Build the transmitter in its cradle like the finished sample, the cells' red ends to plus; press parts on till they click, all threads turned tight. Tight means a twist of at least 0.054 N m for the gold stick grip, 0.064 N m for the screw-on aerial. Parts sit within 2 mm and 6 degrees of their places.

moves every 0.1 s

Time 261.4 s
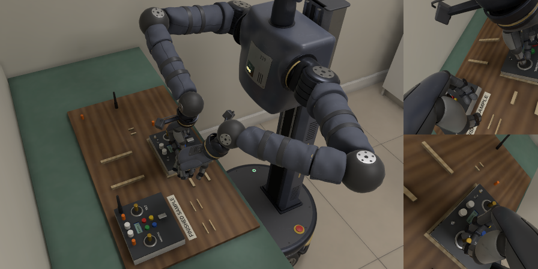C544 R485738474518595475443531577003t515538624i525555626m506557625r490543556l478542551e464656535 L496721435500600499599500483023t515472625i523434626m507434625r490460566l478461560e591668394

Rt501507498i499497499m500497499
Rt500501500i500499500m500499500
Rt500499500i500501500m500501500
Rt500497500i500503500m500503500
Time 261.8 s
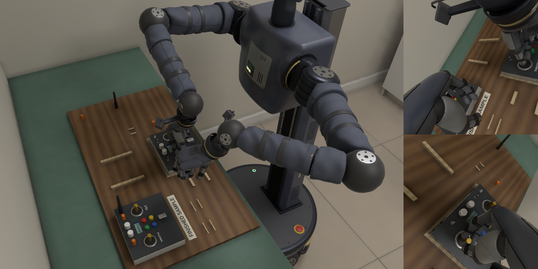C544 R485738474518595475443531576006t514536624i525556626m506558625r490543556l478542551e464656535 L496721435500600499599500483023t515472625i523434626m507434625r490460566l478461560e591668394

Rt500497500i500504500m500504500
Rt500495500i500507500m500506500r500499501l500499501
Ri499506500r500499502
Rt501498500i499504500m500502500r500498506l501498505
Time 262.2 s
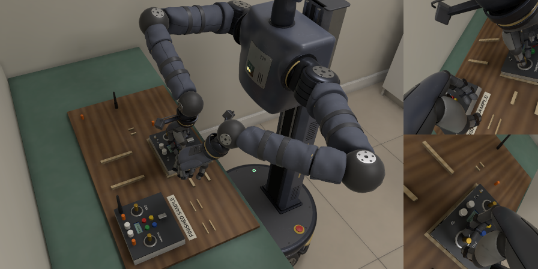C544 R485738474518595475443531576017t514531624i524563626m506564625r490542557l478541552e464656535 L496721435500600499599500483023t515472625i523434626m507434625r490460566l478461560e591668394

Rt501499500i499501500r500499504l501499504
Rr500497504
Rr500498503l501499503
Rr500499503
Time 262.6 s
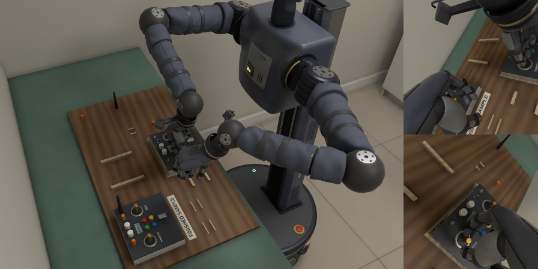C544 R485738474518595475443531576017t515531624i524563626m506563625r490539563l479539557e464656535 L496721435500600499599500483023t515472625i523434626m507434625r490460566l478461560e591668394

R500500500500491500500l501499503e501496500
R499500499500470500500r500501502l500500502
R499499498500453500500
R498499498500447500500e495494512
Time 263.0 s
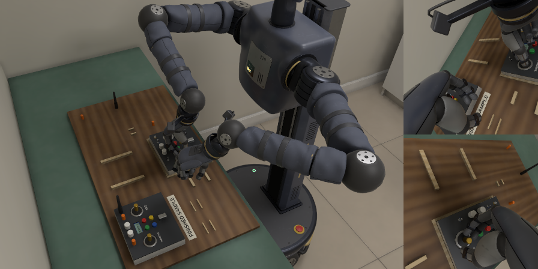C544 R486738474528595487414531540017t515531624i524563626m506563625r490540565l479539559e463654537 L496721435500600500599500483023t515472625i523434626m507434625r490460566l478461560e591668394

R499500498500445500500r500501501
R500500498500445500500e493497516
R501500498500445500500r500500501
R501499498500445500500e492500518
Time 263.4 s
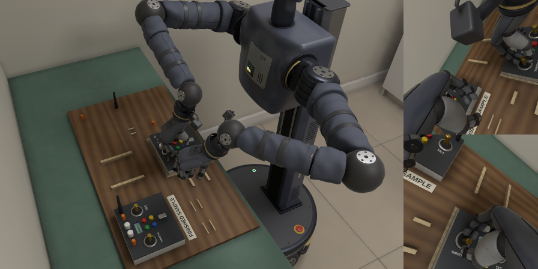C544 R486738474530595509409531472017t515531624i524563626m506563625r490540566l479539559e460653544 L496721435500600500599500483023t515472625i523434626m507434625r490460566l478461560e591668394

R501500498500446500500
R501500499499446500500e493504516
R503500499499445500500
R503500499500446500500
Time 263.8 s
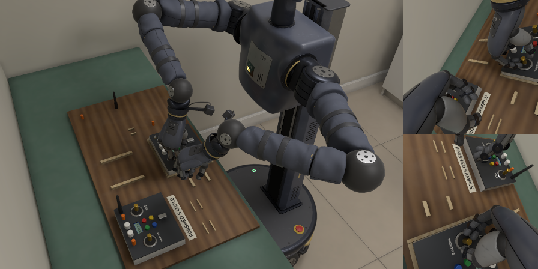C544 R486738474511595529468531411017t515531624i524563626m506563625r490540566l479539559e457655550 L496721435500600499599500483023t515472625i523434626m507434625r490460566l478461560e591668394

R502500500500448500500
R502500500500449500500
R502500501500449500500
R502500501500448500500e497528499
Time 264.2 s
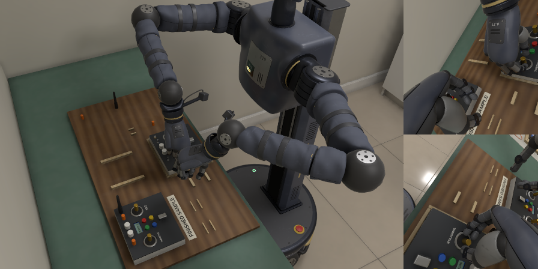C544 R486738474487595529539532414017t515531624i524563626m506563625r490540566l479539559e455662552 L496721435500600499599500483023t515472625i523434626m507434625r490460566l478461560e591668394

R502500502499446500500
R502500502499445500500
R501500502500445500500
R501500502500445500500e505509483
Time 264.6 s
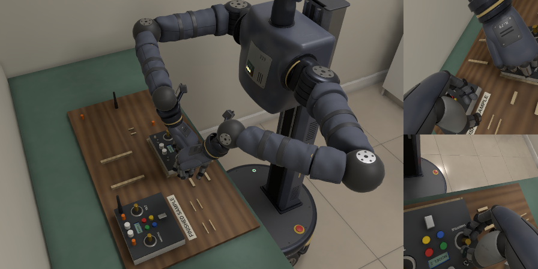C544 R486738474471595510590531470017t515531624i524563626m506563625r490540566l479539559e455672549 L496721435500600499599500483023t515472625i523434626m507434625r490460566l478461560e591668394

R501500502500444500500
R500500503500445501500
R499500503500445500500t500504500i500494500m500496500e507499484
R499500502500445500500m500495500
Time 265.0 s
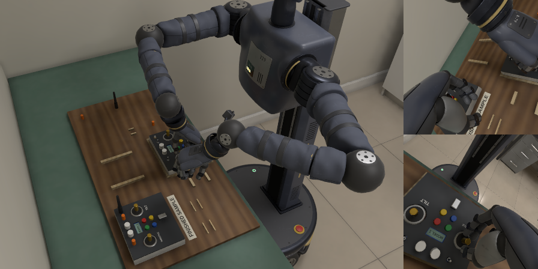C544 R486738474473595485583531547013t515533624i524561626m506561625r490540566l479539559e458674542 L496721435500600499599500483023t515472625i523434626m507434625r490460566l478461560e591668394

R499500502500449500500t500504500i500493499m500495500
R499500501500468500500t500504500i500493499m500495500
Rt500499500i500498500m500495500
Rm500495500
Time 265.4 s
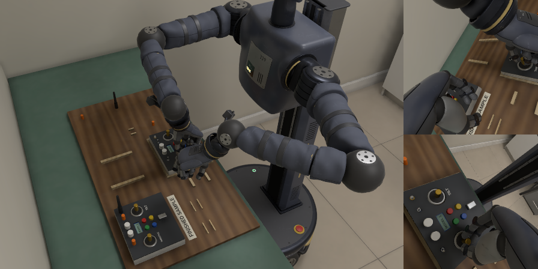C544 R486738474481595476559531575007t515534625i524556626m506556626r490540566l479539559e460674538 L496721435500600499599500483023t515472625i523434626m507434625r490460566l478461560e591668394

Rt500502499i499498499m500499499
Rt501511497i499494498m500498498r500500498
Rt501517495i498492497m500494496r500500497l501500497
R500500500500503500500
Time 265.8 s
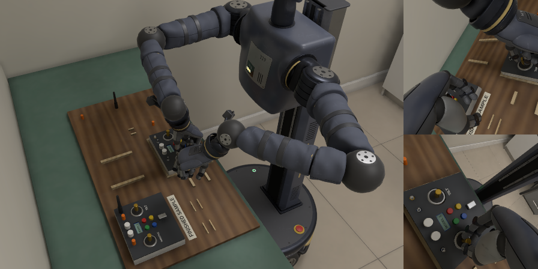C544 R486738474481595476560531574004t516536624i524555626m506556625r490540564l479539558e460674538 L496721435500600500599500483023t515472625i523434626m507434625r490460566l478461560e591668394

R501500499500521500500i498492497m500493497r500500497e498497503
R501500498500542500500i498491497r500500497l501501497
R501500498500551500500
R501500498500552500500t501512496i498492497r500500497e493500515
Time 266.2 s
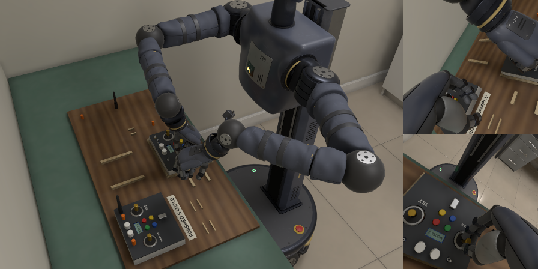C544 R486738474470595492591531526004t515536624i524554626m506555625r490540561l479540554e459674541 L496721435500600500599500483023t515472625i523434626m507434625r490460566l478461560e591668394

R500500498500552500500r500500497l500500498
R500500498500552500500t502515495i498492497m499492496l500500498
R499500498500552500500t502513496m499493497r500501497e494492516
R498500498500553500500i498493497m500494497l500501499
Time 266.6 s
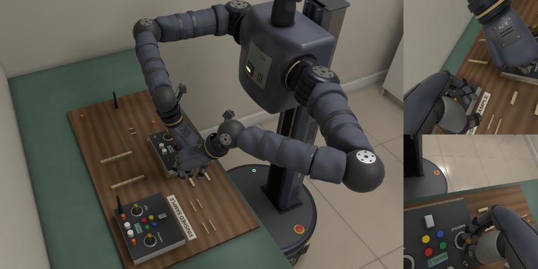C544 R486738474473595516583531454003t513537624i524554625m505555625r490540558l479540552e456672548 L496721435500600499599500483023t515472625i523434626m507434625r490460566l478461560e591668394

R498500499500553500500l500501499
R498500499500552500500e498481510
R498500499500552500500t505514495m499492496r499501499l500501499
R498500500500549500500t507513495i498495498
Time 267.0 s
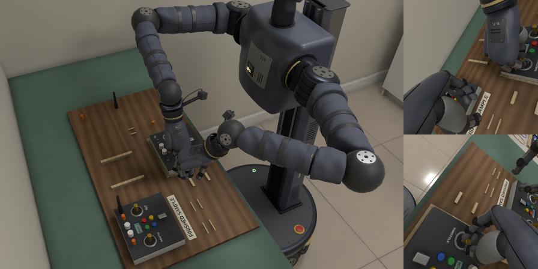C544 R486738474492595530527531409003t510537624i524552625m506557625r490541557l478541551e455665553 L496721435500600500599500483023t515472625i523434626m507434625r490460566l478461560e591668394

R499500500500531500500m499491496r500502499
R499500500500512500500t510514496m500490496
Rt511516495i499495498m500489495
Rt511518494i499494497m499488494
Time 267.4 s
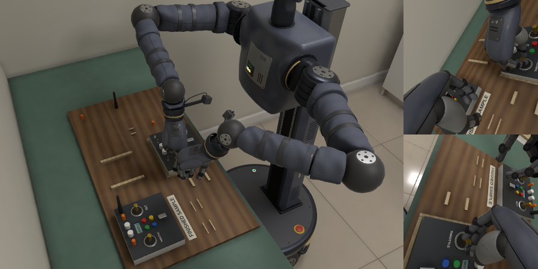C544 R486738474497595530509530405003t510537623i523552625m506558626r490543556l478541551e455663554 L496721435500600499599500483023t515472625i523434626m507434625r490460566l478461560e591668394

Rt508514496i499495498m499490496
Rt503505499i499498500m500497499
Rt499498500i499500500m501503501
Rt499497500i499502500m501504501
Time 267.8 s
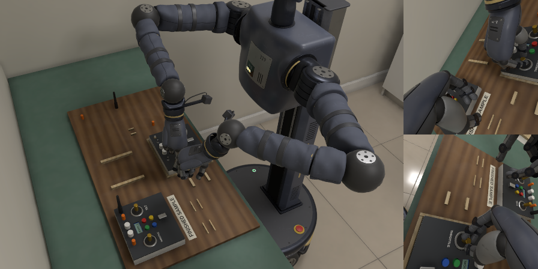C544 R486738474497595530509531405003t510537623i524554625m506557625r490543556l478541551e455662554 L496721435500600499599500483023t515472625i523434626m507434625r490460566l478461560e591668394

Rt500496500i500503499m500505500
Rt501496500i500504500m500505500
Rt503494500i500509500m500505499r500498504l500500503
Rt504496501m500503500r500499504l500499503
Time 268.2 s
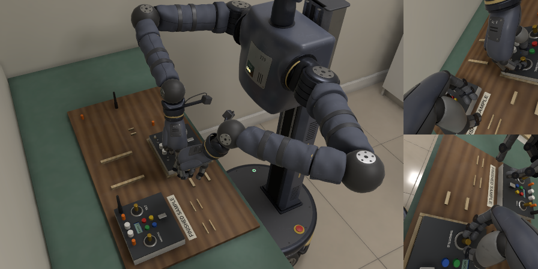C544 R486738474497595531509531405016t511531624i524560625m506563625r490541558l478541552e455663554 L496721435500600499599500483023t515472625i523434626m507434625r490460566l478461560e591668394

Rt504498501r500498507l501498506
Rl500499504
Rt502500500r500499505l500500503
Rr500500502l500500502
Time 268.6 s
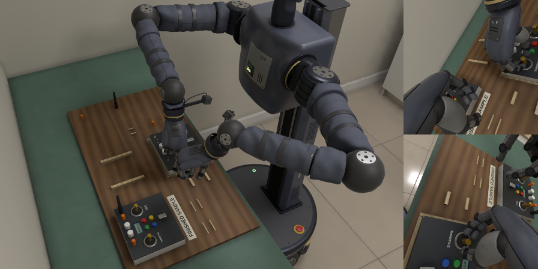C544 R486738474497595531509531405019t514530624i524564625m506564625r490540564l478540557e455663554 L496721435500600499599500483023t515472625i523434626m507434625r490460566l478461560e591668394

Rr500500502
hold
Rl500500501
hold
R500500500500496500500
R501500500500478500500l501499501
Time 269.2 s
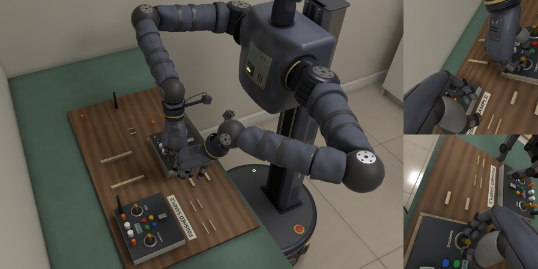C544 R486738474496595531511531406019t515530624i524564625m506564625r490540566l478540559e455663554 L496721435500600499599500483023t515472625i523434626m507434625r490460566l478461560e591668394

R502500501501459500500
R502500501500450500500e500514495
R502500501500447500500
R502500502500447500500
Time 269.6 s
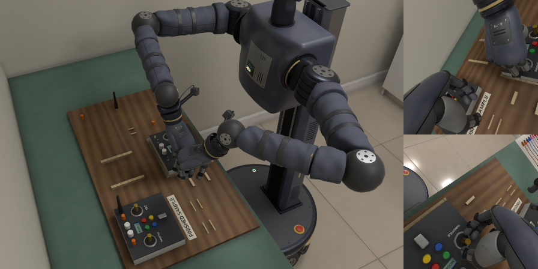C544 R486738474480595524562531428019t515530624i524564625m506564625r490540566l479539560e455669551 L496721435500600499599500483023t515472625i523434626m507434625r490460566l478461560e591667394

R502501502500447500500
R501500502499447500500e505508484
R500500503500448500500
R500500503500448501500
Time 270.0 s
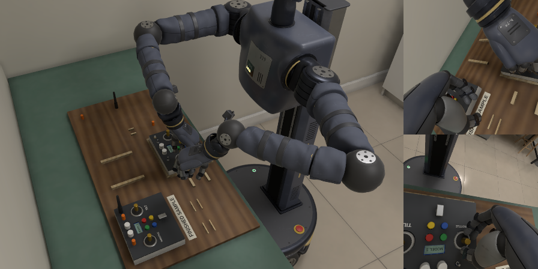C544 R486738474469595499595531503019t515530624i524564625m506564625r490540566l479539560e457673545 L496721435500600499599500483023t515472625i523434626m507434625r490460566l478461560e591668394

R500500502500448500500t500504500i500497500m500496500e507500484
R499500502500448500500m500495500
R498500502500451500500t500504500i500496500m500495500
R499500501500469500500t500504500i500496500m500495499e503497492
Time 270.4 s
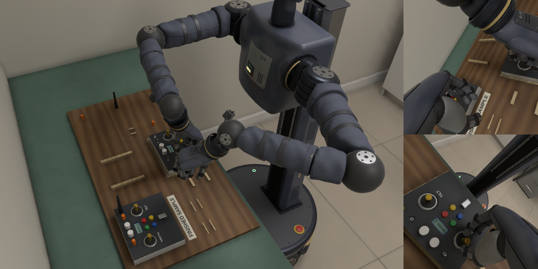C544 R486738474476595480572531563013t515533624i524561625m506560626r490540566l479539560e460674539 L496721435500600499599500483023t515472625i523434626m507434625r490460566l478461560e591668394

Rt500504500i500496500m500495500
Rt500504500i500496500m500495500
R500500500500500500500t500499500i500498500m500495500
Rt500501500i499500500m500497500
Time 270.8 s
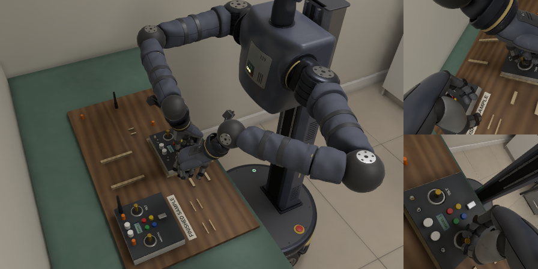C544 R486738474481595476559531575006t515535625i524558625m506555626r490540566l479539560e460673538 L496721435500600499599500483023t515472625i523434626m507434625r490460566l478461560e591668394

Rt501509497i499497499m500497498l500500499
Rt502517495i499494498m500496497r500500497l500500497
R500500500500504500500m500495497
R501500499500523500500t501514495i499492497l501500497
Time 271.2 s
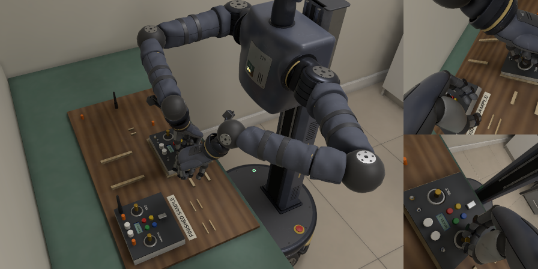C544 R486738474480595476559531574003t515538624i524558625m506553624r491540564l479539558e460673538 L496721435500600500599500483023t515472625i523434626m507434625r490460566l478461560e591668394

R501501499500544500500i498491497r500500497l501501497e495501509
R501501499500554500500
R501500498500555500500t504515495i497491497m499496498r500500497l500500498
R500500498500555500500t506517494i497491496m499495497r499500497l500500498e492498518
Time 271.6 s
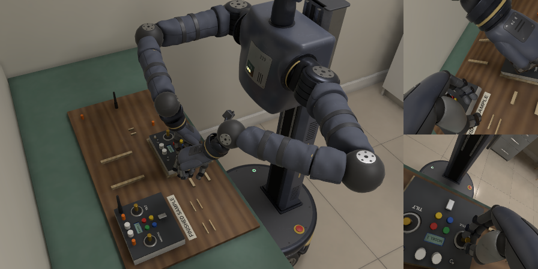C544 R486738474469595496594531514000t511539623i524556625m506552624r491540561l479540554e458674543 L496721435500600500599500483023t515472625i523434626m507434625r490460566l478461560e591668394

R500501498499556500500t508518493i497491496m499494497l500500498
R500500498499556500500t507517494i498492497m500493497r500501498l500501498e494488517
R499500498500555500500r500501498
R498500498500555500500l500501499
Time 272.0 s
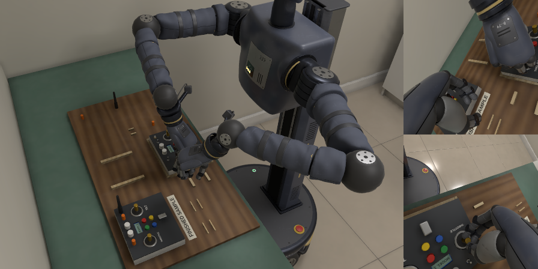C544 R486738474476595520573532440000t507541622i524555625m506553624r490541558l479540552e455669551 L496721435500600499599500483023t515472625i523434626m507434625r490460566l478461560e591668394

R498500498499552499500
R499500500499533499500t509516494i497492497m499492496r500501499l500501499e499488506
R500500500500512500500t509514495
R500501500t509515494r500502499
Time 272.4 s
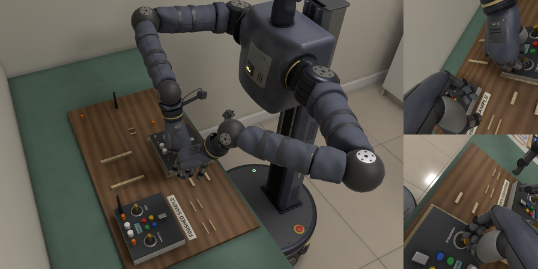C544 R486738474489595529535531412000t507542622i523555625m506552624r490541556l478541551e455664553 L496721435500600499599500483023t515472625i523434626m507434625r490460566l478461560e591668394

R500501500t509510497i499494498m500495498
Rt507509497i499495498
Rt503504499i500498499m500498499r500499500
Rt499500500i500501500m500501500
Rt500498500i500502500m500502500
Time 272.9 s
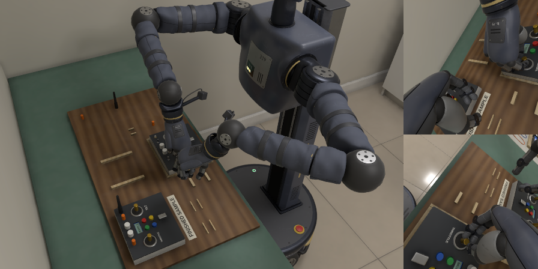C544 R486738474489595529535531412000t507540623i524556625m506553625r490542556l478541551e455664553 L496721435500600500599500483023t515472625i523434626m507434625r490460566l478461560e591668394

Rt500497500i500503500m500503500
Rt501496500i500504500m500504500
Rt505491501i500508500m500508500r500500503l500499501
Rt507492502i500506501m500508501r500499504l500498505
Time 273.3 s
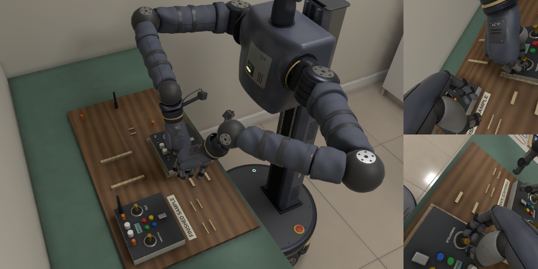C544 R486738474489595529535531412012t509534623i524562625m506559625r491541558l478541552e455664553 L496721435500600499599500483023t515472625i523434626m507434625r490460566l478461560e591668394

Ri500503501r500499507l500499504
Rt504498501l500499503
Rt502499500r500500504l500500502
hold
Rr500500502l501500502
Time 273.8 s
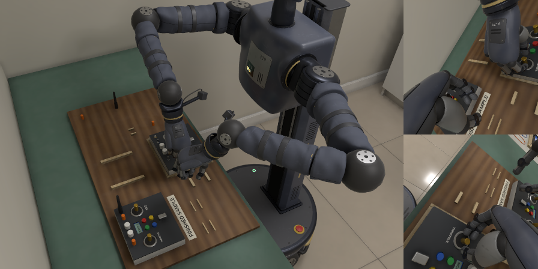C544 R486738474489595529535531412019t514530624i524564626m506563626r491540564l478540557e455664553 L496721435500600499599500483023t515472625i523434626m507434625r490460566l478461560e591668394

hold
Rl500500502
Rr499500501l500500502
R500498500
R500489501
R498478503t501497500i500503500m500504500
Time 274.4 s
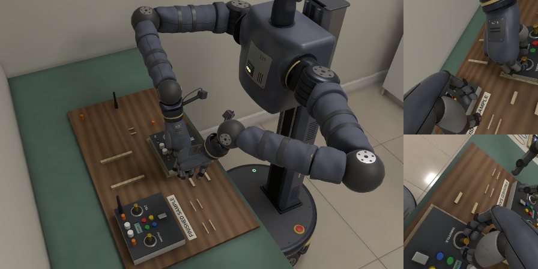C544 R486736474489595529535531412019t514530624i524564626m506563626r490540566l478539559e455663553 L496721435500600500599500483023t515472625i523434626m507434625r490460566l478461560e591668394

R488476513498499499500i500504500
R477479526497497498500t500497500
R467487537496495498500e492501552
R462493543495494498500e495505557
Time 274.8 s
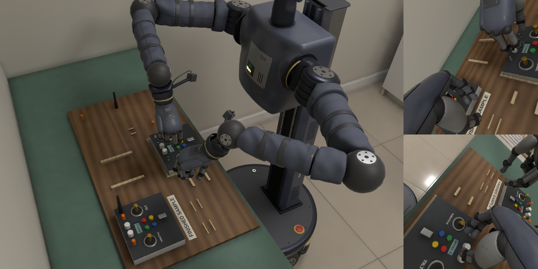C544 R479728481489596525539528412025t515527624i524567626m506567626r490540566l478540559e452662569 L496721435500600500599500483023t515472625i523434626m507434625r490460566l478461560e591668394

R461496545495494497500e499509558
R461497544495494497500
R460496544495494497500
R460497544495494497500
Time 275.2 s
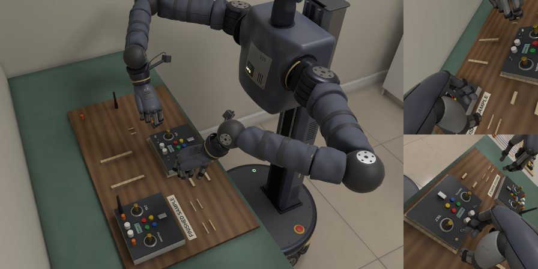C544 R459726503492598515548517414026t515526624i524568626m506567626r490540566l478540559e453667593 L496721435500600500599500483023t515472625i523434626m507434625r490460566l478461560e591668394

R460497544495494497500e511509541
R460497544495494497500e511507534
R459496544496493497500e510505526
R459497544496493497500
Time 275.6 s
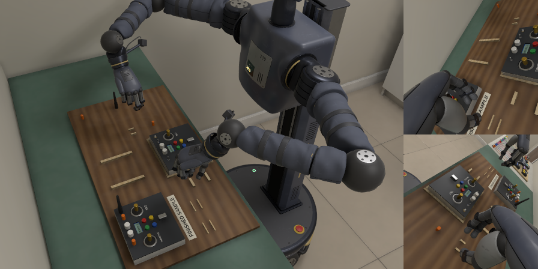C544 R441724522496600507557508418026t515526624i524568626m506567626r490540566l478540559e457671609 L496721435499600499599500483023t515472625i523434626m507434625r490460566l478461560e591668394

R460497544496494497500
R460496543496494497500
R463497540496494497500
R469499534496495497500e499500499
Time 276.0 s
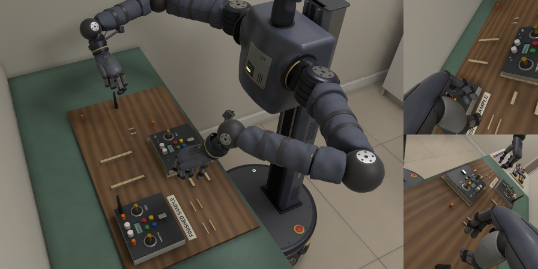C544 R424723540501600499564499423026t515526624i524568626m506567626r490540566l478540559e459674613 L496721435500600499599500483023t515472625i523434626m507434625r490460566l478461560e591668394

R480507521
R491513508500499500500
R499512502
hold
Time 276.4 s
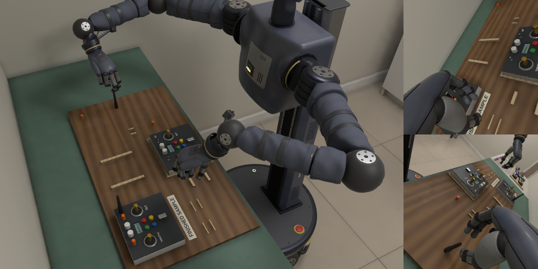C544 R419727546503600497566496425026t515526624i524568626m506567626r490540566l478540559e459675612 L496721435500600499599500483023t515472625i523434626m507434625r490460566l478461560e591668394

hold
hold
R500513499
R499526499500499500500
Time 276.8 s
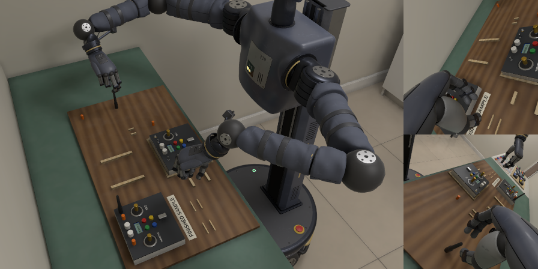C544 R419729546502600497566497425026t515526624i524568626m506567626r490540566l478540559e459676612 L496721435500600499599500483023t515472625i523434626m507434625r490460566l478461560e591668394

R499534500
R500535500
R501530500
R501522500t500504501i500495500m500495500
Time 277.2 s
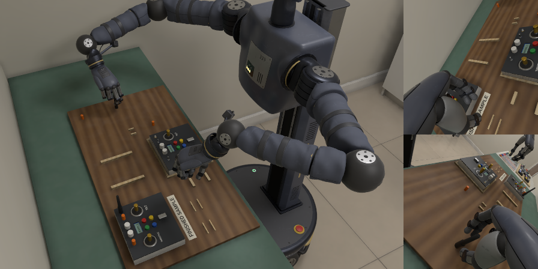C544 R419743546503600498567496426026t515526624i524568626m506567626r490540566l478540559e458682610 L496721435500600499599500483023t515472625i523434626m507434625r490460566l478461560e591668394

R500512500i500494500
Rt500505500i500494500m500494500
Rt500507500i500493500m500494500
Rt500506500i500494500m500494500
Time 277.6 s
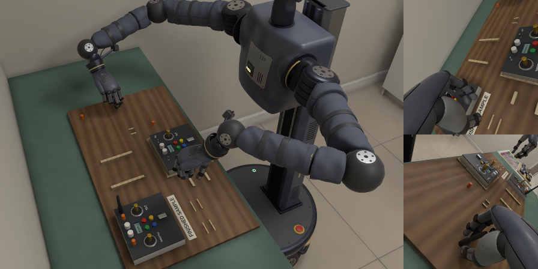C544 R419746546502600497567496426014t515532625i524561626m506561626r490540566l478540559e458683610 L496721435500600499599500483023t515472625i523434626m507434625r490460566l478461560e591668394

Rt500505500i500493500m500494500
Rt500506499i500493499m500494499
Rt500501499i499498499m500494499
Rt501505498i499496498m500499499
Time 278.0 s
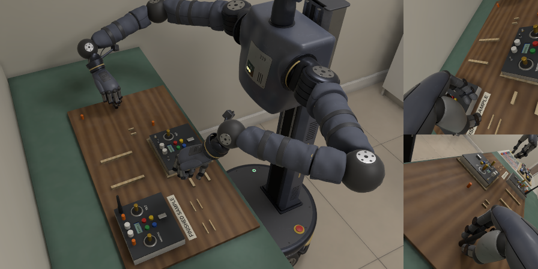C544 R419746546502600497567497426005t514535625i525556626m506553625r490540566l478540559e458683610 L496721435500600499599500483023t515472625i523434626m507434625r490460566l478461560e591668394

Rt502510497i498495498m500499499r500500498l501500499
Rt502512497i499494498r500500497l501500497
Rt502510497m500498499
Ri498493498r500500497
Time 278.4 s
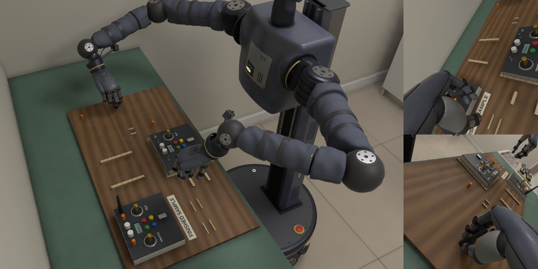C544 R419746546502600497567497426004t514537624i525556626m506554625r490540564l479540557e458683610 L496721435500600499599500483023t515472625i523434626m507434625r490460566l478461560e591668394

Rt502508498r500500497l500500498
Ri498492498l500500498
Rr500500497l500501498
R500498500e499495500
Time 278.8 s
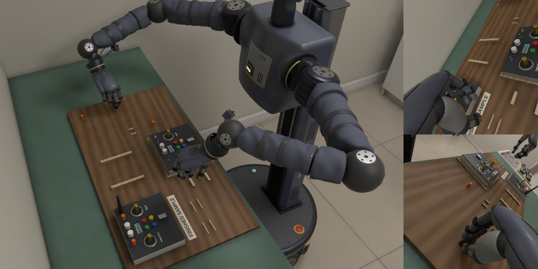C544 R419746546502600497567497426004t514536625i524556626m506554625r490540561l479540555e458683610 L496721435500600499599500483023t515472625i523434626m507434625r490460566l478461560e591668394

R501489499r500501497l501501498
R503479496500499500500
R513480485500495500500t503509497r500501498l500501498
R524486472500491500500
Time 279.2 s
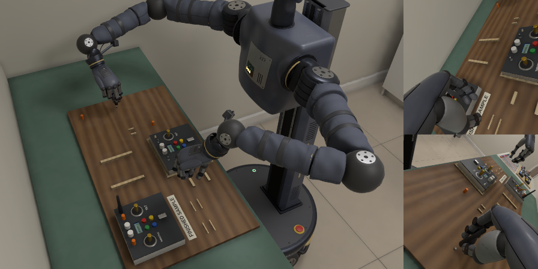C544 R421740543502600498569497428004t514536625i525556626m506554625r490541558l479541552e458680610 L496721435500600499599500483023t515472625i523434626m507434625r490460566l478461560e591668394

R532490462500489500500
R536491457500487500500r500501499e492494481
R538491456500486500500
R538490456500486500500
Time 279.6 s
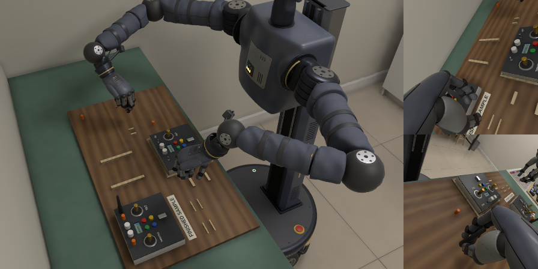C544 R437735525502600498582497442003t514536624i525556627m506554625r490542557l478542552e455678602 L496721435500600499599500483023t515472625i523434626m507434625r490460566l478461560e591668394

R538491455500487500500
R537491455500487499500e492497465
R537490457499487499500e493496463
R534492460499488500500e495495464
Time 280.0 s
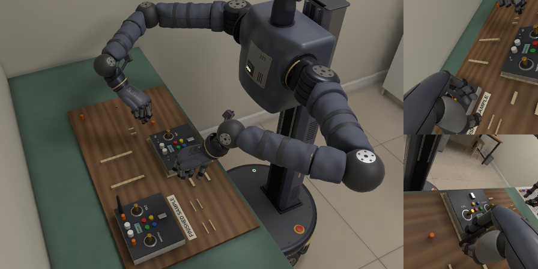C544 R453731506503600499592497460003t514536624i525556627m506554625r490542557l478542552e451677587 L496721435500600499599500483023t515472625i523434626m507434625r490460566l478461560e591667394

R525500471500491500500e497501469
R515506483500494500500e499505480
R507505493e500503493
R502502499
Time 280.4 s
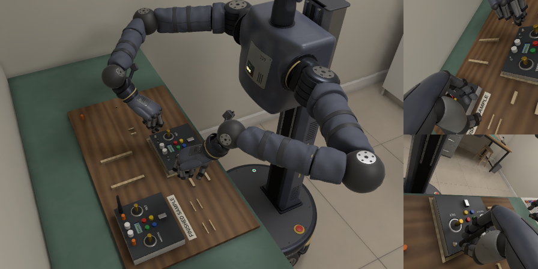C544 R461732497503600499595497469003t514536624i525556627m506554625r490542557l478542552e451678578 L496721435500600500599500483023t515472625i523434626m507434625r490460566l478461560e591668394

hold
R500500500
R500501500500500499500
R500507501502500496500
